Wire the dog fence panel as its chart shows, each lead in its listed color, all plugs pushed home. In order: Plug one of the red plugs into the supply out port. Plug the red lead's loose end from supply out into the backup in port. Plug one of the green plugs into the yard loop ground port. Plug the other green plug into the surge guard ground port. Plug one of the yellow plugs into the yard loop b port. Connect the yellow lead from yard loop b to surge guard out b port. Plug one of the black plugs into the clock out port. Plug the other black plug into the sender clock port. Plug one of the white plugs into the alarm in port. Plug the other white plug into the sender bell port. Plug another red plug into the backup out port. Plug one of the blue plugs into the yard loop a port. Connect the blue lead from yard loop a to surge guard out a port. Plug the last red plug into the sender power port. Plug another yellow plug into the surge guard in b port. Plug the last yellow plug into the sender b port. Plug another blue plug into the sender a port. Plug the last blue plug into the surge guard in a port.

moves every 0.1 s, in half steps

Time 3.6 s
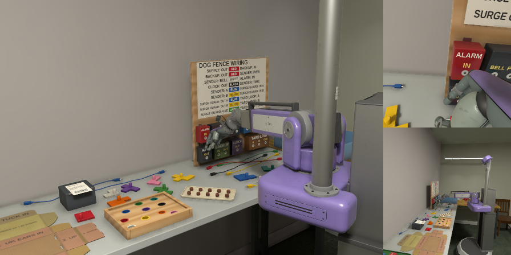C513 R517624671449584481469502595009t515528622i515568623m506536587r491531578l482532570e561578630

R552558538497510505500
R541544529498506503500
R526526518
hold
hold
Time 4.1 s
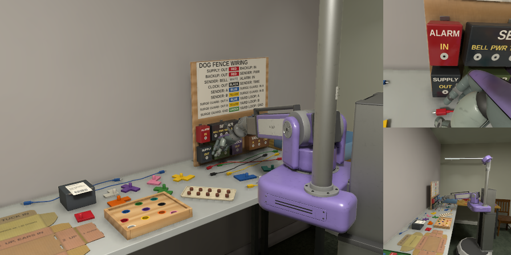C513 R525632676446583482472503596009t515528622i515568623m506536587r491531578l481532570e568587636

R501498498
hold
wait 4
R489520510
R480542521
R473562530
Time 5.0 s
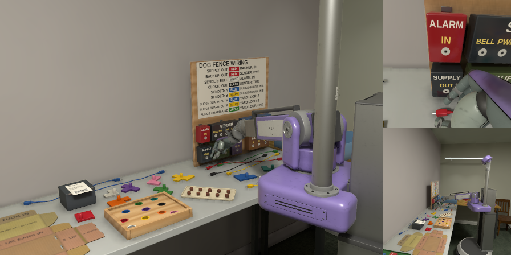C513 R522638679447583482472503596009t515528622i515568623m506536587r491531578l481532570e566591638

R475566530
R482558522
R490544513501500498500
R494524506
hold
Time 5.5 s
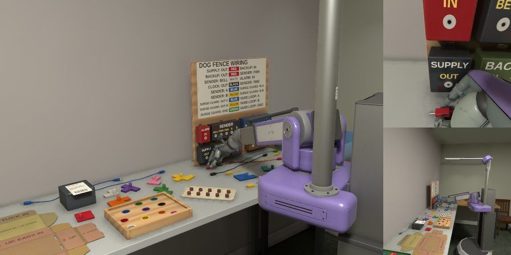C513 R518649684447583482472503596009t515528622i515568623m506536587r491531578l481532570e562602643

hold
hold
R501500498
R501502498
R501504498
R500506500
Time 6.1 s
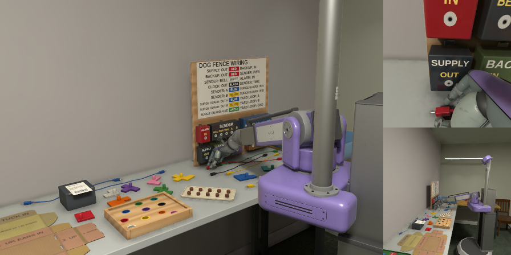C513 R518650683447583482472503596009t515528622i515568623m506536587r491531578l481532570e562602643

R500506500
R500506500
R501504498
R501506498
R501506498
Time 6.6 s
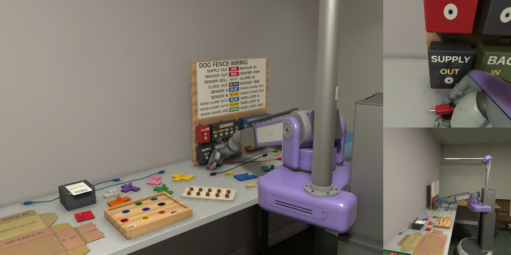C513 R518652683447583482472503596009t515528622i515568623m506536587r491531578l481532570e562604643

R500506500
R501498498t500502500i500502500
Rt500510498i500494499m500499498r500499497l501500498
Rt501517495i502486497m500498496r500499496l502499496
R500498500t501517494i502483496m500498496r500499496
Rt501513495i502487497m500498496r500499496l502500496
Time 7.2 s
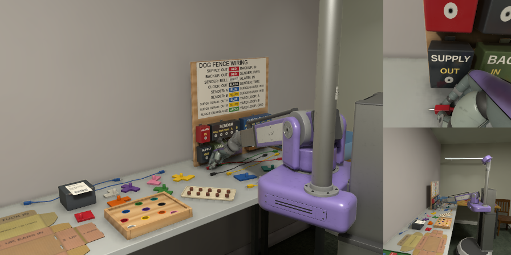C513 R518652683447583482472503596000t516537619i516561621m506535584r492531575l483531567e562604643

Rm500498496r500499496l502500496
Rt500508497i501492498m500499496r500499496l501499496
Rt500499500i500501500m500499496r500499496l501499496
Rt499494502i499506501m501499496r500499496
Rm500500498r500500497l500501501
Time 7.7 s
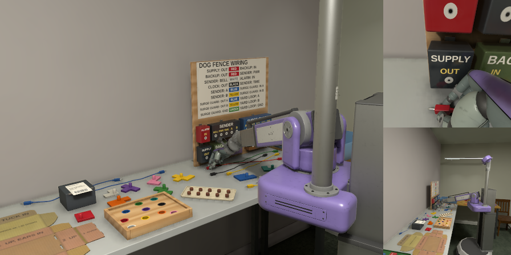C513 R518652683447583482472503596000t516535620i516563622m507533578r492529570l484530561e562604643

Rt500502500i500497500m500501500r500501499
Rt501508498i501492499m500501499r500501498l500501501
Rt500500501i500499500m500502505r500501504l500501506
Rt499498501i500499500m500503510r499502508l499501509
Rt500505498i501492498m500502507r499501506l499501507
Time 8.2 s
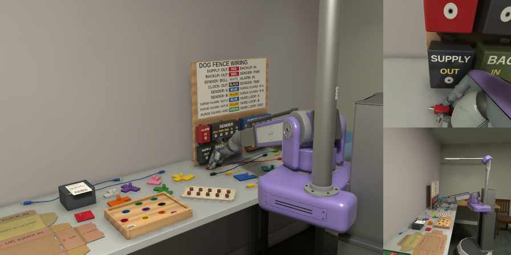C513 R518652683447583482472503596000t515535622i516563622m507535582r492531574l483531566e562604643

Rt501512495i502485496m500500499r500499498l501500500
Rt501513495m500498496l502499496
Rm500498496
Ri502487496m500499496r500499496l501500496
Rt502513495m500499496r500499496l501500496
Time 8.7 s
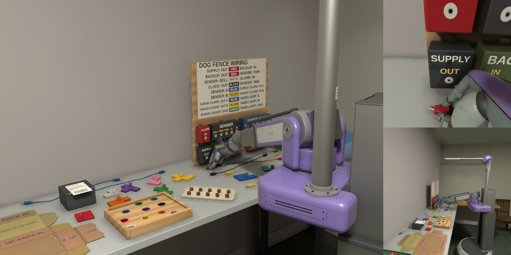C513 R518652683447583482472503596000t515536621i516559622m507534579r492529572l483531563e562604643

Ri502486496m500499496r500499496l501500496
Rt502514495m500499496r500499496l501500497
Rm500499496r500499496l500500497
R501496498t502515494m500499496r500499496
R501486498
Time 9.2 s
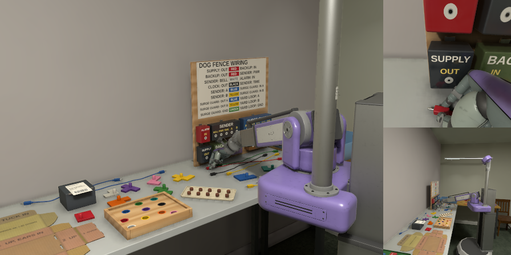C513 R518652683447583482472503596000t515535621i516558621m507532573r492528566l483531558e562604643

R502476497500504500500t502516494m500500497r500500497l500500499
R502468497502514501500
R503466495500524500500
R504470493500534500500
R505476491500538500500
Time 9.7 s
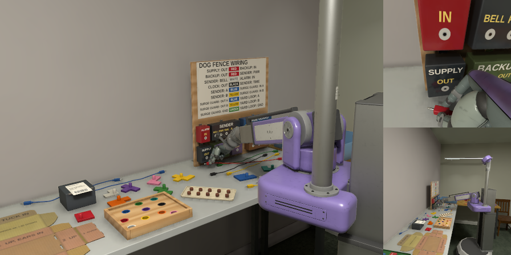C513 R519645683445583492490503599000t515536621i516558621m507532571r492528565l483531556e560598638

R505478491500540500500
R505476491500540500500
R506476490500540500500
R504478489500540500500
R507480488500540500500
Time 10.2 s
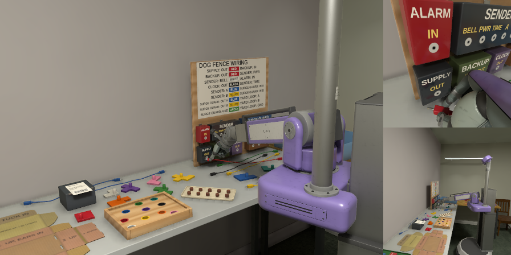C513 R520639681445583511524503597000t515536621i516558621m507532570r492528565l483531556e554593626

R507482488500540500500
R508482486500542500500
R511482486500542500500
R512484484500542500500
R512490484500540500500
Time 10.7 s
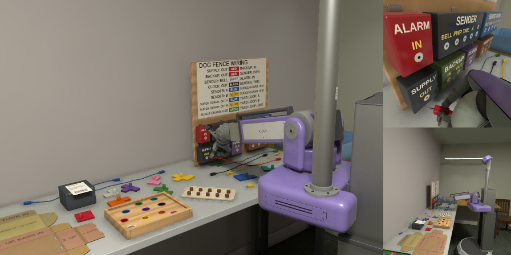C513 R523635678452583529556503583000t515536621i516558621m507532570r492528565l483531556e546590618

R513500487500540500500
R511508490500540500500
R504514498500542500500
R494516506500540500500
R490518513500534500500
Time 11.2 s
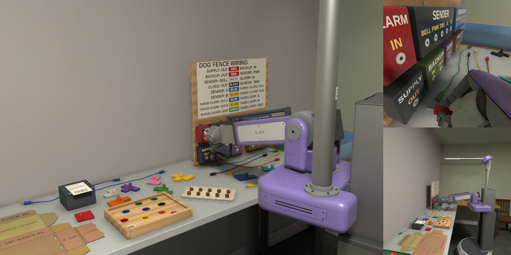C513 R524638678464583543580503559000t515536621i516558621m507532570r492528565l483531556e536591616

R490516513500524500500
R493510508500514500500
hold
hold
hold
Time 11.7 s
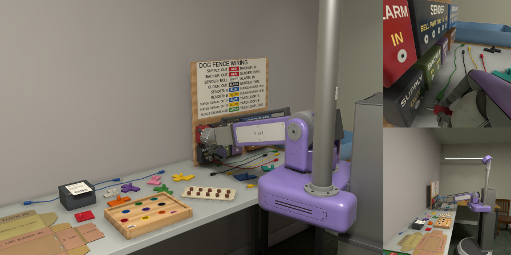C513 R523640679468583546585503552000t515536621i516558621m507532570r492528565l483531556e530594619

Rt503516493r500501498
R501500503
R499500506498500499500
R496500511
R495498513498502499500
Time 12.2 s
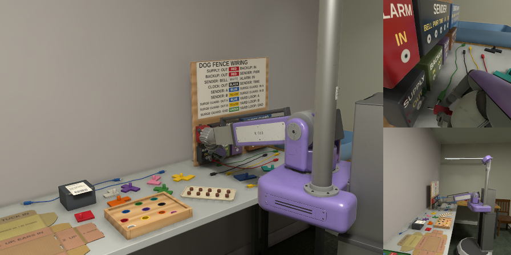C513 R522640681469583546585503552000t516536621i516558621m507532570r493529564l483531556e530594620

R495498513498502499500
R493498512
R494498510
R494498510
R494498510
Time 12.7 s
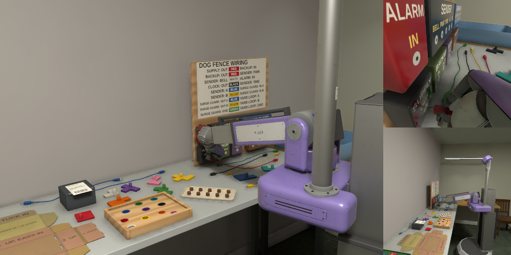C513 R520640684470584545586503551000t516536621i516558621m507532570r493529564l483531556e527594624

R492498509
R494498506
hold
R499500502
hold
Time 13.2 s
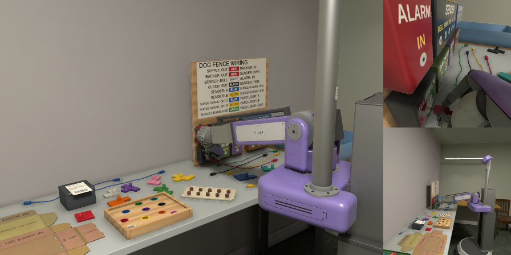C513 R519640685470584545586503551000t516536621i516558621m507532570r493529564l483531556e526594625

hold
hold
R500498500500498500500
R497498501t504524489i504479492l501500501
R496498502t505530485i505473488
R495498504t505530484i506472487
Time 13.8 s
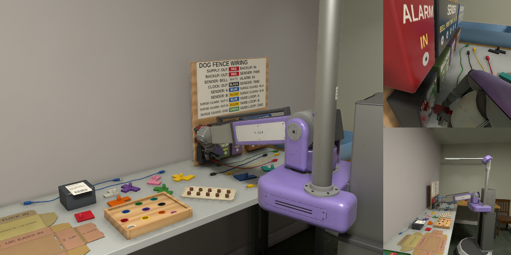C513 R519640685469584545585503552000t516537621i516559622m507532570r493529564l483531556e526594625

R492500505t505531484i506470486
R491500507i506469486
R489502507
R488502509500502500500
R486502508500504500500
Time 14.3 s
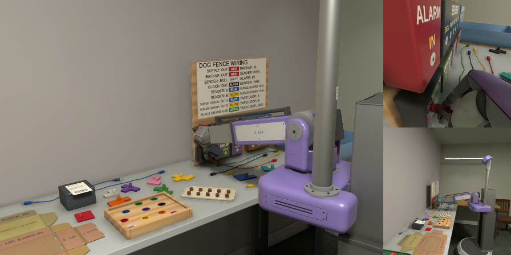C513 R517640687470584545586503551000t515539621i516560622m507532570r493529564l483531556e524594627

R484504511500506500500
R481506512499506502500t506528485
R480506514
R481506512502502501500t507527486i507466485
hold
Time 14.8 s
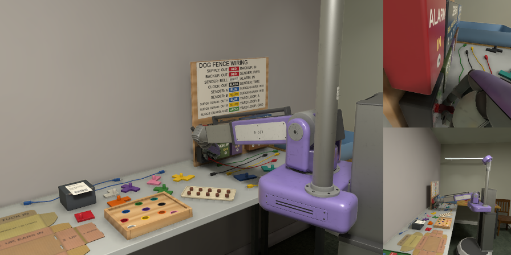C513 R516640688472584547588503547000t509541619i516562622m507532570r493529564l483531556e521594629

hold
hold
R495504501t508519491i505473490
R501502498t503507498i502490498r500500499
R502502497t500499500i500501500r500500501l500501500
Rr499500500l499500500
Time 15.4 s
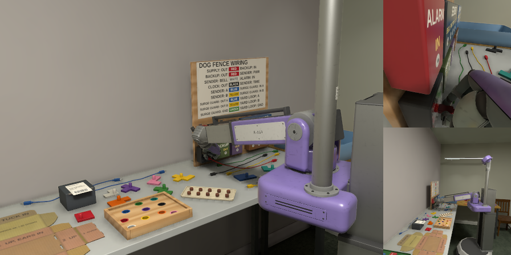C513 R516640687472584547588503547000t510540620i516563622m507532570r493529564l483531556e521594628

R502502497r500500499l500499500
R502498497t500499500i499500500r500500499l501500500
R504490493t499497500i499502500l501500500
R511480490498498499500t501491501i499504501m500500503r500500503l500500503
R528474489495494497500t503491501m500501507r499501506l500500509
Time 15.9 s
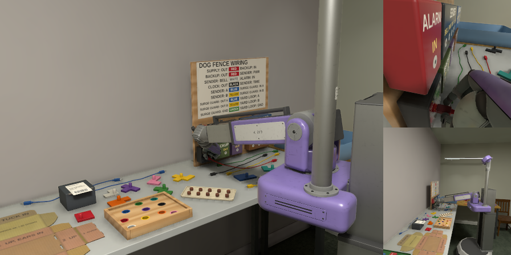C513 R517639686472584547588503548000t509536620i515566623m507532571r493528565l483530557e522592627

R545474492491488495500t505493502i500501500m500500509l500500506
R554478500486478492500i500499500m499503509r499502508l500501509
R555484505481472489500i500498500r499502506
R555488510479470485500m500503505r500501506l500501505
R554490511480468483500t501500500r500501503l500502504
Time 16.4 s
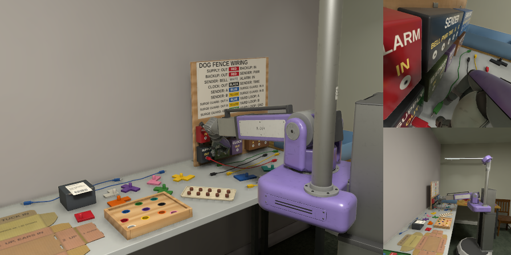C513 R529634686472591530578503563007t514529622i515566623m506535583r491531576l482531568e536585629

R553492513481468481500m500501504l500501502
R553494513484468481500l500501502
R553494513485470479500
R552494515485468479500
R550496514486468477500
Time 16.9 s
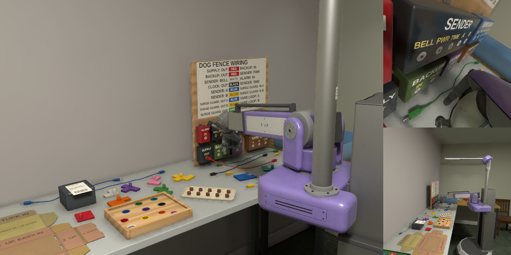C513 R542633688482598509558503581007t515529622i515566623m506536587r492532578l482532570e547581636

R550498514487468478500
R548498513488470477500
R550498514490470478500
R548498513491470476500
R548500513492468474500
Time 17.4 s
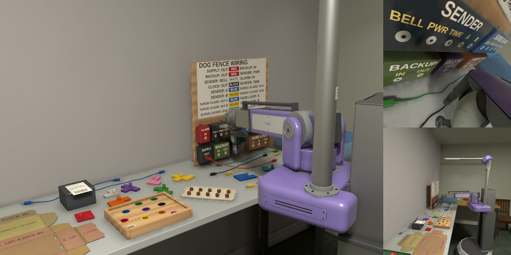C513 R555633691501600497535503594007t515529622i515566623m506536587r492532578l482532570e556579642

R548500513494468475500
R548502513496468476500
R549502511497470475500
R549502511498470473500
R548502510499468474500
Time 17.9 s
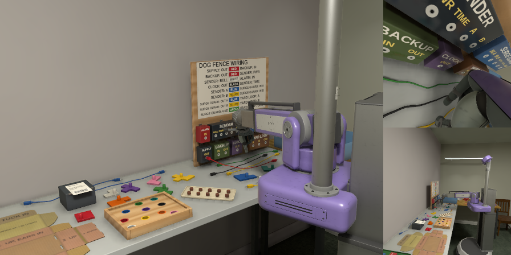C513 R568634695524597496509502600007t515529622i515566623m506536587r492532578l482532570e563580645

R549504511501468475500
R549504511502470473500
R549504511504470474500
R548506510504468474500
R548508510505468475500
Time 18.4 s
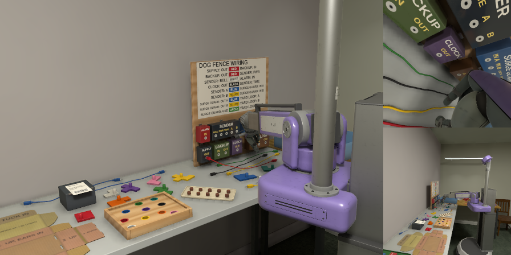C513 R581635698545589507481502598007t515529622i515566623m506536587r492532578l482532570e572584644

R549508508508468475500
R550508509510470476500
R549508508510470476500
R550512509512468477500
R549512508513468478500
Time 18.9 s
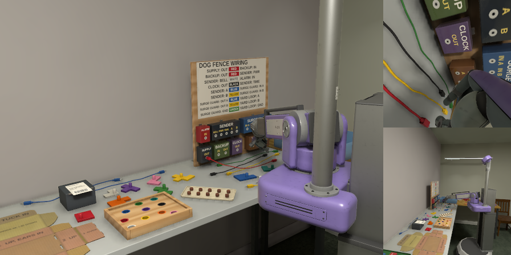C513 R594637702558576528456501590007t515529622i515566623m506536587r492532578l482532570e582590640

R551516508512470479500
R550518507510476483500
R544520508509482489500
R527512505506492494500
hold
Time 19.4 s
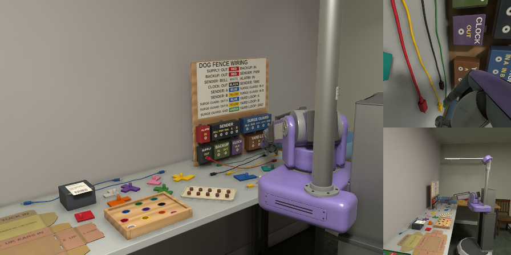C513 R605641704561566545440501580007t515529622i515566623m506536587r492532578l482532570e594598637

hold
hold
hold
R501516505
R503534511
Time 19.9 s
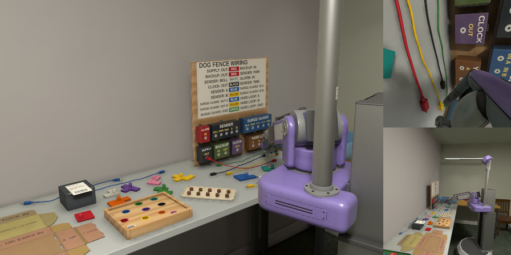C513 R605643705561565545440501580007t515529622i515566623m506536587r492532578l482532570e594599637

R503544511
R501544505
R501536503
R500526500
R500514500
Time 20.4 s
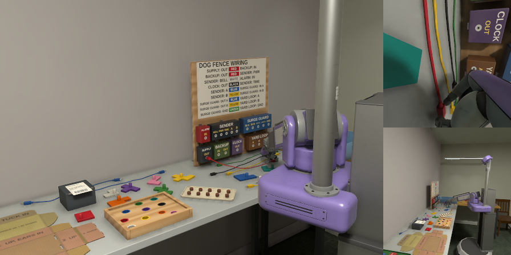C513 R605652706561565545440501580007t515529622i515566623m506536587r492532578l482532570e594607639

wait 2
Rt500501500i500498500
Rt501504500i501495499
Ri501495499
Rt500504500i500498500
Rt500504500i499502500
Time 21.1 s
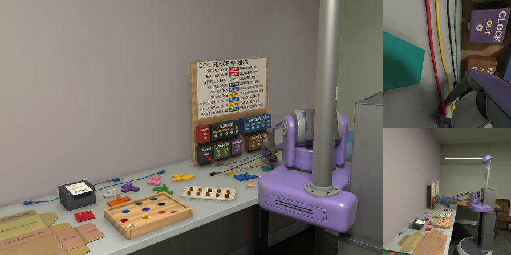C513 R605653706561565545440501580001t515533622i516561622m506536587r492532578l482532570e594608640

Rt500504500
Rt500504500i500499500
Rt501504500i501496499
Rt501504500i501495499
Rt501502499i500498500
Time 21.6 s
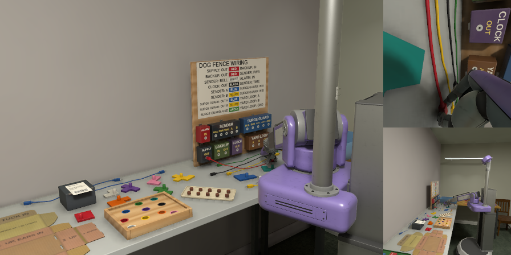C513 R605653706561565545440501580000t514537622i516562622m506536587r492532578l482532570e594608640

Rt502508497i501493499m500499497r500499497l501500498
Rt502513494i502487497m500498496r500499496l501499496
Rt502511495i502488497m500498496r500499496l502499496
Rt501506498i500495499m500498496r500499496l502499496
Rt501507498m500498496r500499496l501499496
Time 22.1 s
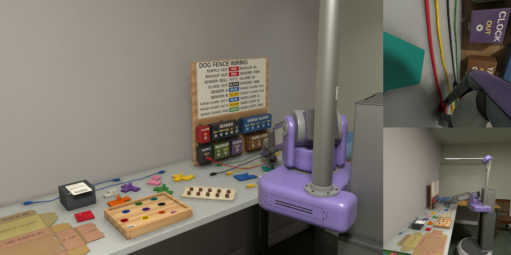C513 R605653706561565545440501580000t515537622i516560622m506534582r492531574l483531565e594608640

Rm500499496r500499496l501499496
Rm501499496r500499496
Rm501499496r500499496l500500498
R501494498m500499496r500499496
R501484498
R497468498m500500497r500500497l501501499
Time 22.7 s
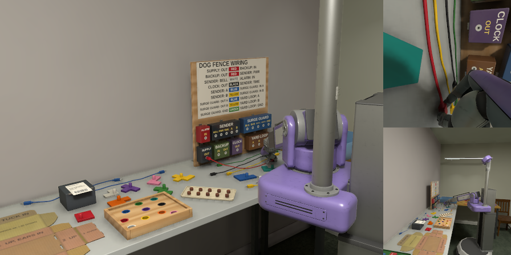C513 R606651706561566545440501580000t515537622i516560622m507532575r492529569l483530560e594607639

R489450496500498500500
R479438492500490500500
R473434486498476499500r500500497
R468438483498464499500
R464444483500460500500t502509497i501494499m500500499
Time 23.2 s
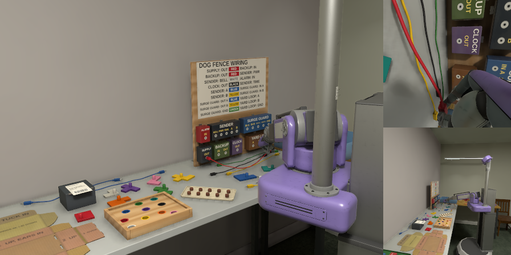C513 R600638704554566552430502571000t515537622i516560622m507532573r492529567l484531559e595595636

R459450483500458500500t502511496i501492498m500500498r500500497l500500499
R456456480500458500500t502512495i502490497m500500497
R451460480502458501500t502513495i502488497r499500497
R448468478502458501500t502514494i502486496
R445474479500458500500t502515494i502485496
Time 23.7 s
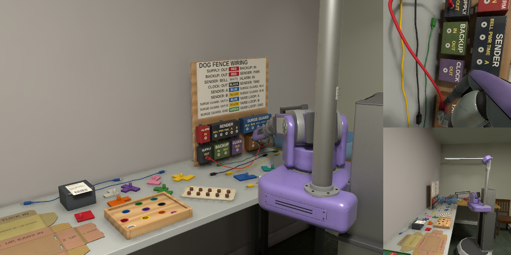C513 R588627700533565568409502542000t515538621i516561622m507532570r492529565l483531557e597586632

R443478478500458500500r500500498
R441484478499458502500l501500500
R441490478497458501500
R441494481498458499500
R441498481500458500500
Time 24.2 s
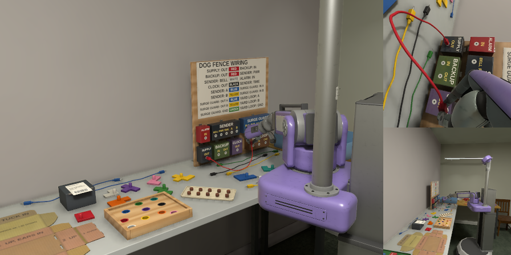C513 R572623695508565575400503508000t515538622i516560622m507532570r492529564l483531556e596583633

R440504483500458500500
R440510483498458499500
R441516486498458499500
R442520488497458501500
R444526492499458502500
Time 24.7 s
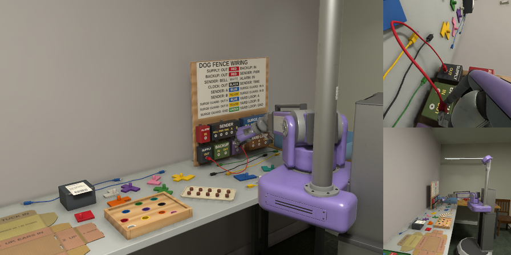C513 R558625691484565574403504476000t515538622i516560622m507532570r492529564l483531556e592585640

R445532495500458500500
R448538497500460500500
R450546502498462499500
R457550505498470499500
R467546508500482500500
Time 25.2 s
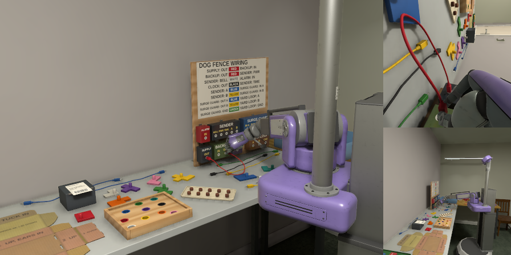C513 R543636691459566563418504443000t515538622i516560622m507532570r492529564l483531556e586594652

R480534507t502513495i502489497m500500499
R491516504t502508497i501494499
Rt501507497i500496499m500500501
Rr500501499l501500502
Rm500500502
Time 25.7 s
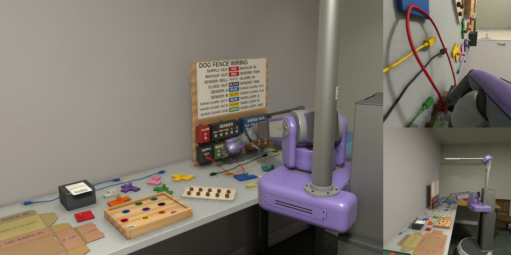C513 R540641692457566562420504441000t515537621i516561622m507532571r492529564l483531557e584598655

hold
R496498502
R492498509498502499500
R490500513
R490500513
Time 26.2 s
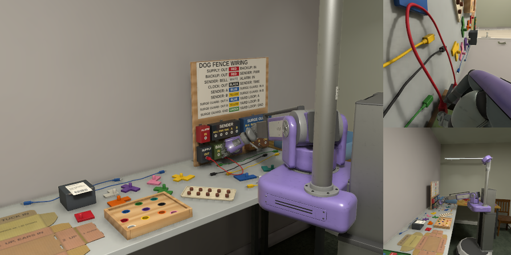C513 R538641694458566562419504441000t515537621i516561622m507532572r492529565l483531557e583598656

R491498511
R492498509
R493498508
R493498508
R494498510500498500500
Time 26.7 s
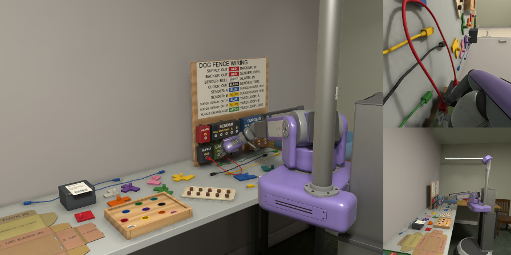C513 R536641696458566562419504441000t515537621i516561622m507532572r492529565l483531557e581598659

R494498510500496500500
R497498505500496500500
R499498502
Rt501508497i501493498r499500499
Rt501506498i501495499
Rt501508497i501492498
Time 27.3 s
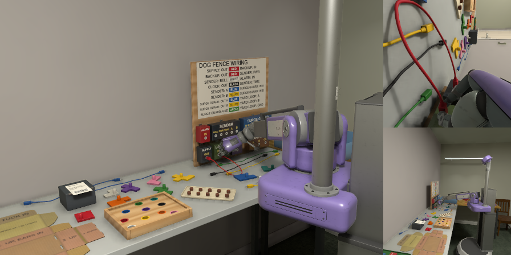C513 R536641697457566561420503440000t515538621i516561622m507532572r492529565l483531557e581598661

Rt502511496i502489497
R499498502500498500500t502513495i502486496m500500499r500500498l500500501
R498498503
R498498503500496500500t502515494i502486496
R497498505500496500500t503518492i503482494m500500499l501500500
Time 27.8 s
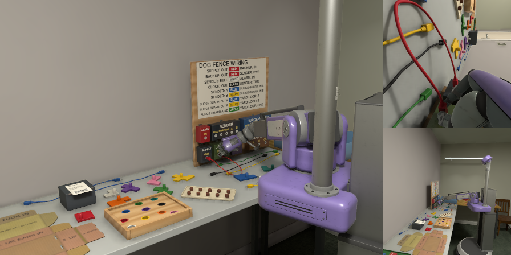C513 R535641698456566560421503438000t515538621i516560622m507533571r492529565l483531557e581598663

R497498510500494500500t503521491i504479493
R496500511500492500500t503523489i504476491
R495500513500492500500t503526487i502472489
R493502515500492500500t503526486i501468486
R494502517500494500500
